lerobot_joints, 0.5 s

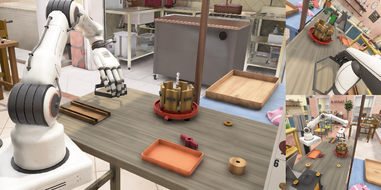R joints -48 46 66 -64 119 102, 534 374 86, 0 0 -100, -1 -100 0, 136, tips 21 -20 173, 30 153 175, 6 152 177, -18 152 171, -40 144 147. Torso joints 461. Base. Camera -152 -791 589, 56 74 -37, 80 -59 2
{"j1.pos": -48.1, "j2.pos": 46.2, "j3.pos": 66.0, "j4.pos": -63.7, "j5.pos": 118.8, "j6.pos": 101.9, "grip.pos": 100, "thumb_x.pos": 21.5, "thumb_y.pos": -19.8, "thumb_z.pos": 173.2, "index_x.pos": 30.1, "index_y.pos": 152.9, "index_z.pos": 174.7, "middle_x.pos": 5.7, "middle_y.pos": 151.7, "middle_z.pos": 177.3, "ring_x.pos": -17.7, "ring_y.pos": 151.7, "ring_z.pos": 171.5, "little_x.pos": -39.7, "little_y.pos": 144.4, "little_z.pos": 147.2, "t1.pos": 461.2, "forward.pos": 0.0, "left.pos": 0.0, "turn_left.pos": 0.0}

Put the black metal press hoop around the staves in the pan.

{"j1.pos": -40.4, "j2.pos": 40.3, "j3.pos": 64.3, "j4.pos": -70.8, "j5.pos": 125.0, "j6.pos": 88.7, "grip.pos": 100, "thumb_x.pos": 20.0, "thumb_y.pos": -8.1, "thumb_z.pos": 176.1, "index_x.pos": 30.1, "index_y.pos": 144.9, "index_z.pos": 177.7, "middle_x.pos": 5.8, "middle_y.pos": 144.7, "middle_z.pos": 178.3, "ring_x.pos": -17.7, "ring_y.pos": 149.5, "ring_z.pos": 172.1, "little_x.pos": -39.7, "little_y.pos": 145.1, "little_z.pos": 146.7, "t1.pos": 461.2, "forward.pos": -0.1, "left.pos": -0.2, "turn_left.pos": 0.0}
